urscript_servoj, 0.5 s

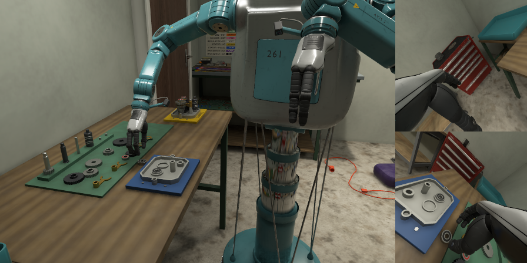R joints -54 65 18 110 50 -21 13, 290 -460 61, 1 0 -100, 99 13 1, 41, tips 15 19 124, 24 75 125, 7 75 126. L joints 63 18 -54 115 31 -111 63, 468 66 315, 0 0 -100, -100 0 0, 96, tips 15 12 123, 21 -106 124, 4 -106 125. Torso joints 420. Base. Camera 1014 95 471, -85 -38 -37, -40 91 -2
servoj([-0.9340, 1.1407, 0.3141, 1.9267, 0.8696, -0.3723, 0.2307]) # right
rq_move(145) # right
set_thumb([0.015, 0.019, 0.124]) # right
set_index([0.024, 0.075, 0.125]) # right
set_middle([0.007, 0.075, 0.126]) # right
servoj([1.1020, 0.3223, -0.9484, 2.0038, 0.5492, -1.9373, 1.1012]) # left
rq_move(0) # left
set_thumb([0.015, 0.012, 0.123]) # left
set_index([0.021, -0.106, 0.124]) # left
set_middle([0.004, -0.106, 0.125]) # left
set_torso([0.420])
set_base([0.000, 0.000, 0.0000])

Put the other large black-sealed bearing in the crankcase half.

servoj([-1.0034, 1.2228, 0.3193, 1.8923, 0.9567, -0.2777, 0.1699]) # right
set_index([0.024, 0.074, 0.125]) # right
set_middle([0.007, 0.075, 0.125]) # right
servoj([1.1022, 0.3219, -0.9485, 2.0029, 0.5494, -1.9373, 1.1009]) # left
